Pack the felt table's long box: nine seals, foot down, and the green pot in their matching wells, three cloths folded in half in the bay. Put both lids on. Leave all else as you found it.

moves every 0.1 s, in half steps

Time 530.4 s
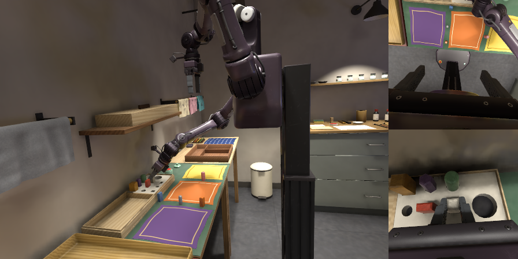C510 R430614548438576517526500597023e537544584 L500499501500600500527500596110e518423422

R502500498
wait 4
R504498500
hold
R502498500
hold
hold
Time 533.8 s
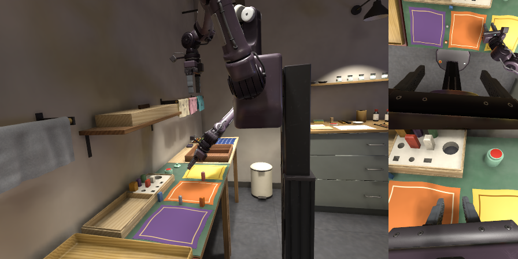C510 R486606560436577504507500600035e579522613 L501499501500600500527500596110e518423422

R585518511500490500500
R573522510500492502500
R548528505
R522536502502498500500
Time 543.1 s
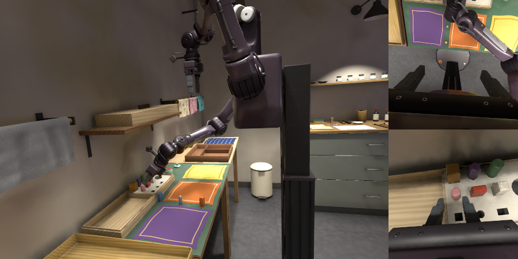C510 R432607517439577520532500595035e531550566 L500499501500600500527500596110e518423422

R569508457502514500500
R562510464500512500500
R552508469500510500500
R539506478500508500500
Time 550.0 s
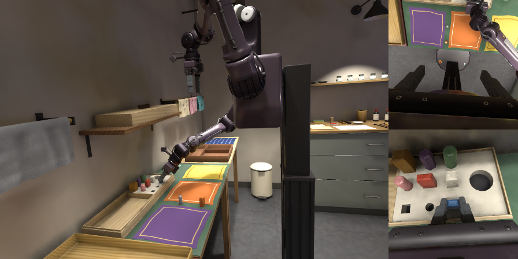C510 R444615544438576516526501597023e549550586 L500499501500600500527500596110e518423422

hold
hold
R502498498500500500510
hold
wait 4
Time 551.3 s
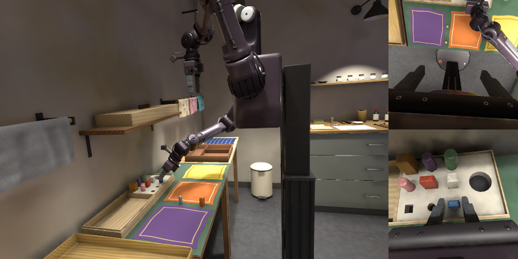C510 R444612543438576516526501597033e550549586 L500499501500600500527500596110e518423422

R521460470
R534476447
R544494426
R547504417
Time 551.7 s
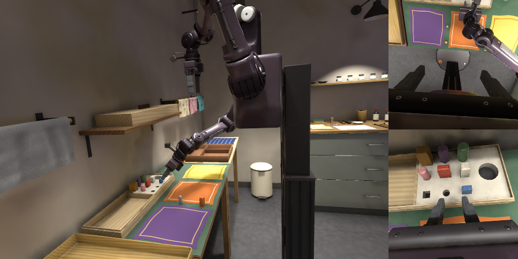C510 R452608531438576516526501597033e549549586 L501499501500600500527500596110e518423422

R547506415
R549506417
R549504417502500500500
R549506417
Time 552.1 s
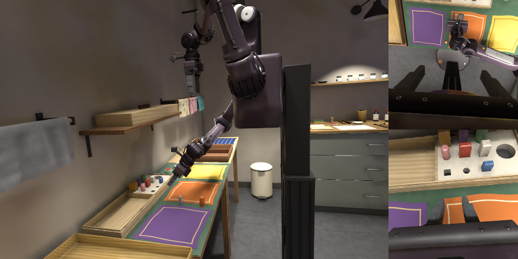C510 R462609512437576517526500597033e541549581 L500499501500600500527500596110e518423422

R547506417
R544508424
R539512434
R527524457
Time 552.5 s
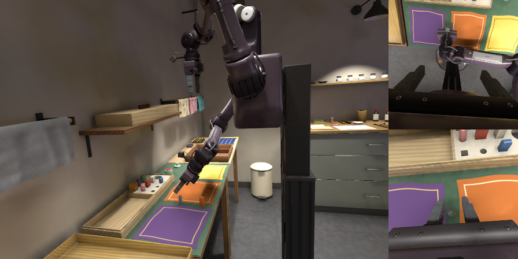C510 R471612497437576517526500597033e533549572 L500499501500600500527500596110e518423422

R514530479
R507532493
R504528498
R502524500
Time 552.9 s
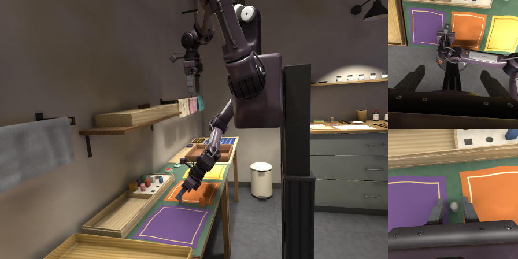C510 R472619496438576517526500597033e532550568 L500499501500600500527500596110e518423422

R502518500
R502510500
hold
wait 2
R502498500500500500467
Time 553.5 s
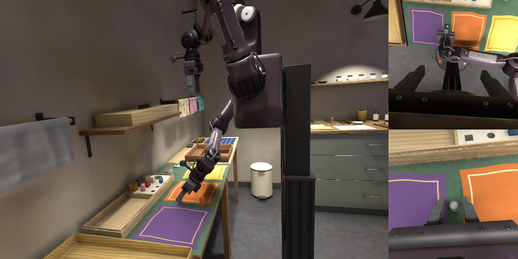C510 R472621496438576517526500597033e532550567 L500499501500600500527500596110e518423422

hold
hold
hold
hold
hold
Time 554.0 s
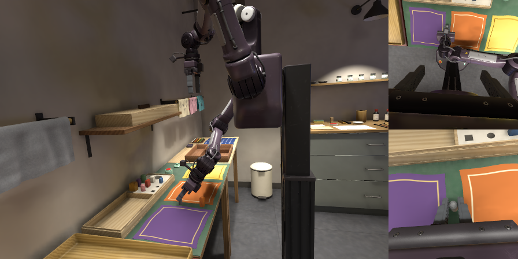C510 R472621496438576517526500597016e532550567 L500499501500600500527500596110e518423422

hold
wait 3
R502488500
R502472500
R500452500
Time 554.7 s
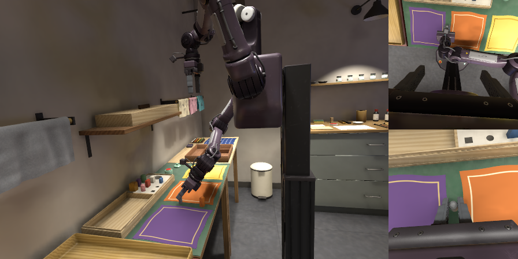C510 R472618495438576517526500597016e532550568 L500499501500600500527500596110e518423422

R495440506
R477444528
R459458548
R447476563e535510530
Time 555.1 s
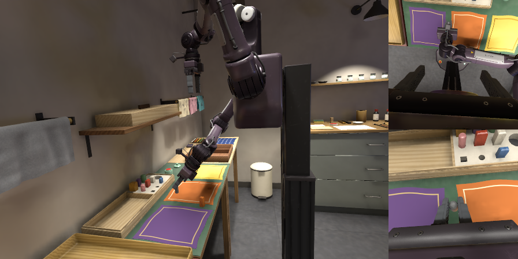C510 R467607501438576517526500597016e534549574 L500499501500600500527500596110e518423422

R442490570
R440496572
R438494572
R440496570
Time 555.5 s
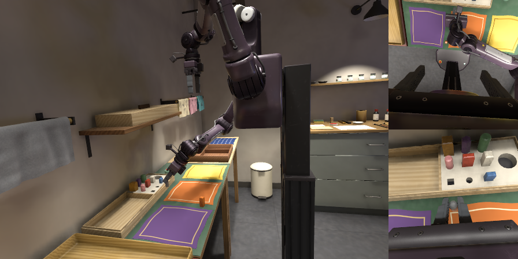C510 R453605517438576517526500597016e542551578 L500499501500600500527500596110e518423422

R440498568
R446504555
R455508542
R471512527
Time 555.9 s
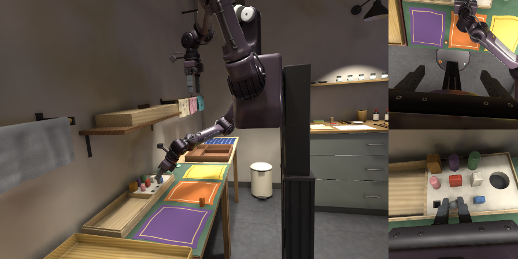C510 R441607529438577517526500597016e543552579 L500499501500600500527500596110e518423422

R484516514e497504490
R495518506
R502516500
R502510500
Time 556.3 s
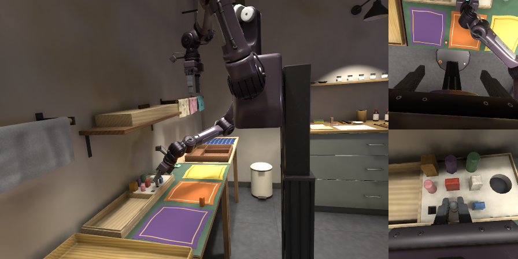C510 R439611531438576517526500597016e543552577 L501499501500600500527500596110e518423422

hold
R502498498
hold
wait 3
R502500500
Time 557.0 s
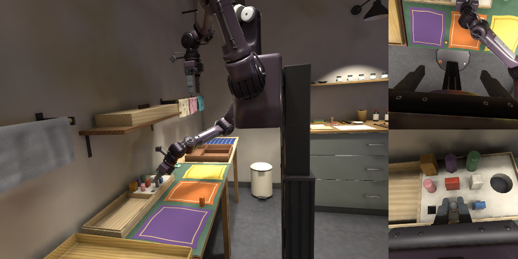C510 R439611531438576517526500597016e543552577 L500499501500600500527500596110e518423422

R502504500
R502508500
R500510498
R500512498
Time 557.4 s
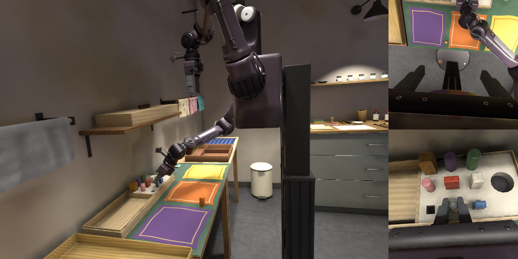C510 R439613531438576517526500597016e543552577 L500499501500600500527500596110e518423422

R502512498
R502510498
R502510500
R502508500
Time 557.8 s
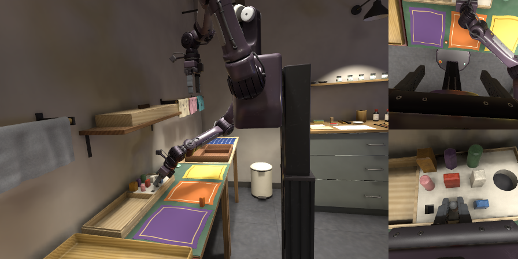C510 R439616531438576517526500597016e542552577 L500499501500600500527500596110e518423422

hold
hold
hold
R502498498500502500515
hold
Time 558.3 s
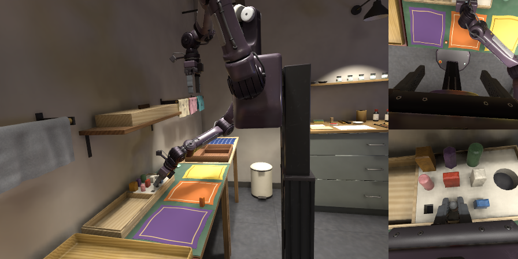C510 R439616531438576517527500596016e542553576 L500499501500600500527500596110e518423422

hold
hold
hold
hold
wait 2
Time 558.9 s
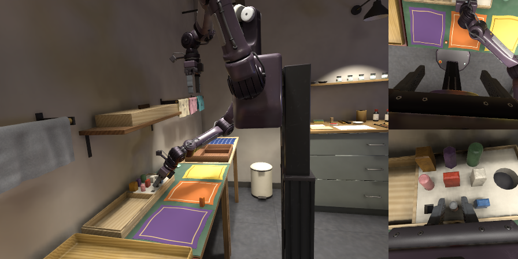C510 R439616531438576517527500596031e542553576 L500499501500600500527500596110e518423422

R502488500
R506474499
R515462492
R526458483500502500500
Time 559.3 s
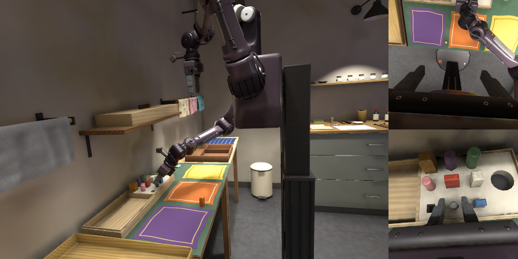C510 R440612530438576517527500596031e543552578 L500499501500600500527500596110e518423422

R546472469500506498500
R565492455498510498500
R574502446498512498500
R574502446500512496500
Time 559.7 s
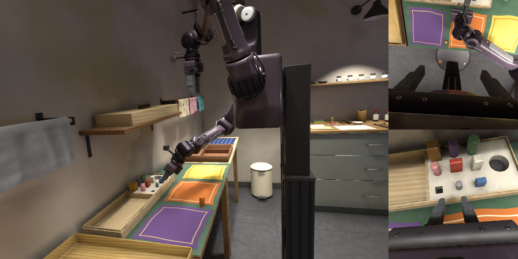C510 R453608522440577520533501594031e544552579 L501499501500600500527500596110e518423422

R574502444500512496500
R574502444498512496500
R574502446498512498500
R576502446498512498500
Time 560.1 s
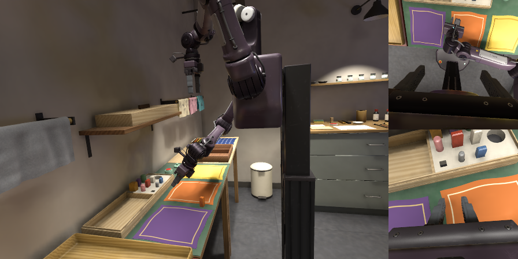C510 R469609509444579525541501591031e539551576 L500499501500600500527500596110e518423422

R576502446498512496500
R576502444498512496500
R576502444500512496500
R574504446500510496500
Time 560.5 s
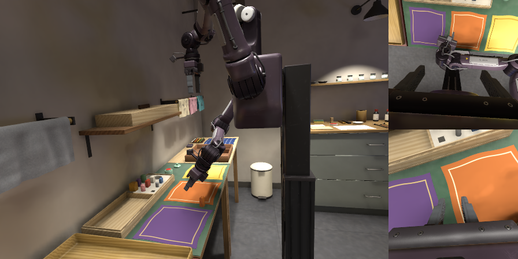C510 R486610497448581529550500587031e534551568 L500499501500600500527500596110e518423422

R568508451498510496500e489508453
R557512460498510498500e494508457
R535522476e503510472
R517530490e510512485
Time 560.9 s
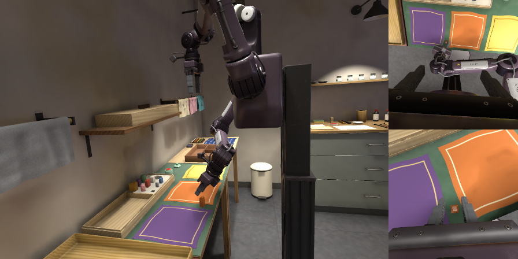C510 R497613489451582532555500584031e532553559 L500499501500600500527500596110e518423422

R506530499e511510493
R502526500e509506495
R502522500
R502518500
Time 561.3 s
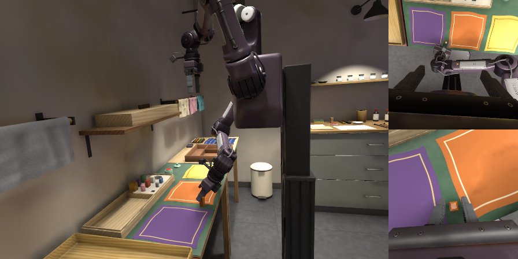C510 R498619488452582532555500584031e534554557 L500499501500600500527500596110e518423422

R504510500
R502504500
hold
hold
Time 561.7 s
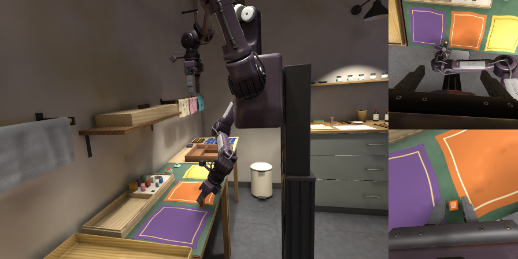C510 R498621488452582531555500584031e534555557 L500499501500600500527500596110e518423422

R502498500
hold
hold
R502498502
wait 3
R502500500500500500469
hold
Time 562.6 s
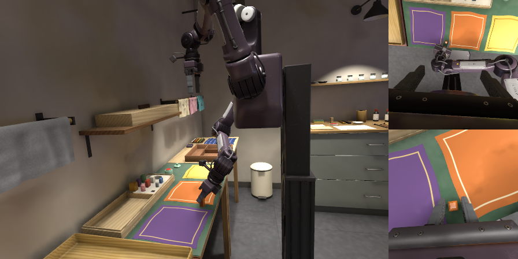C510 R498621489452582532555500584031e534555557 L500499501500600500527500596110e518423422

hold
hold
hold
hold
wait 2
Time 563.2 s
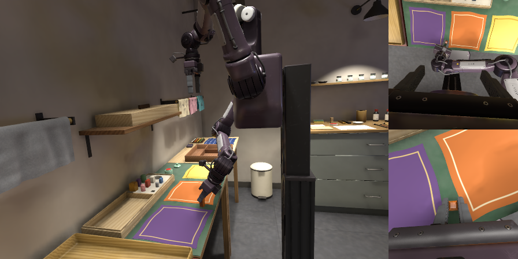C510 R498621489452582531555500584017e534555557 L500499501500600500527500596110e518423422

R502486500
R502472500
R498454502
R493442505500498500500
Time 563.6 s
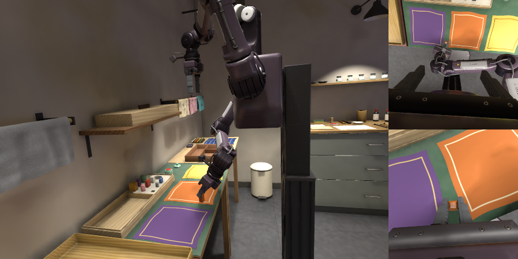C510 R497613489452582531554500584017e533554559 L500499501500600500527500596110e518423422

R468448517500492500500
R443462530502488500500
R426478538500486500500
R419490540500486502500
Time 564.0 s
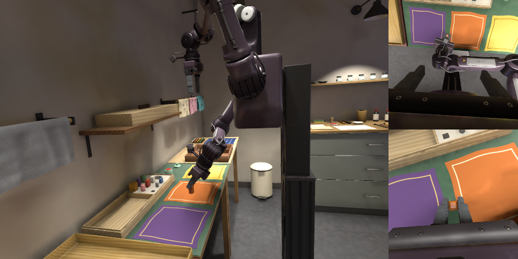C510 R484606495450582527547500589017e534552566 L500499501500600500527500596110e518423422

R419496542500486502500
R417496541500486502500
R419496542500486500500
R419494542500486500500
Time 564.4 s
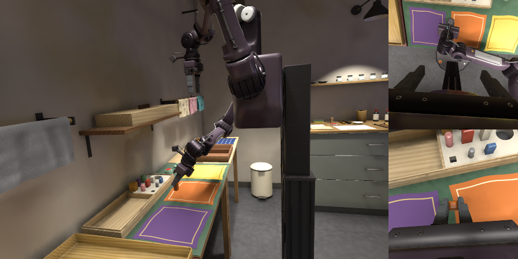C510 R465606505447582522537499593017e540554570 L500499501500600500527500596110e518423422

R419494540500486502500e523516492
R417496539500486502500
R419498540500488502500
R422500536500490502500
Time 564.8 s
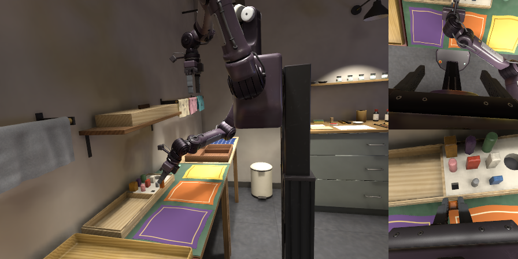C510 R447605514445582516528500596017e543557568 L500499501500600500527500596110e518423422

R431504529
R443506522
R464512514
R483516508
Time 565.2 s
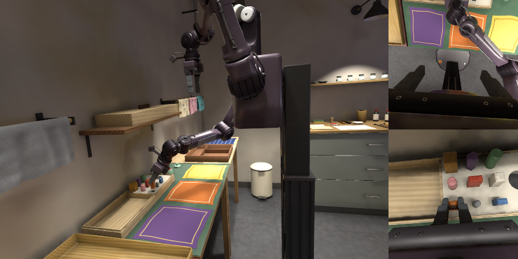C510 R436608518444582516527500596017e540556564 L500499501500600500527500596110e518423422

R494516501
R500514500
R502508500
hold
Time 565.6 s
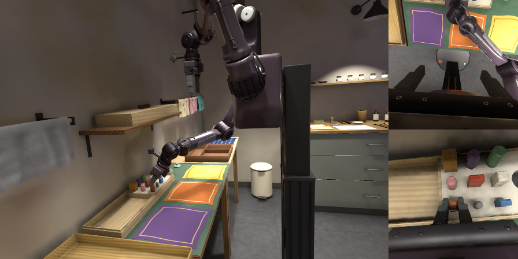C510 R436611518444581515527500596017e539556563 L500499501500600500527500596110e518423422

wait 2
R502500498
hold
R502504498
R502506500
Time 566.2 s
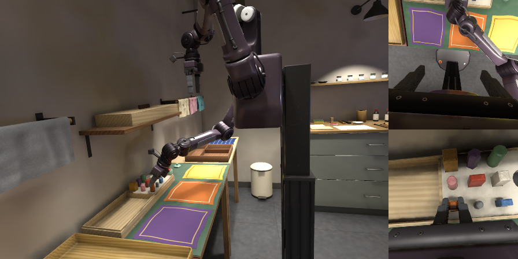C510 R436611518444581515527500596017e539556563 L500499501500600500527500596110e518423422

R502510500
R502512500500500498500
R502512500
R502512500
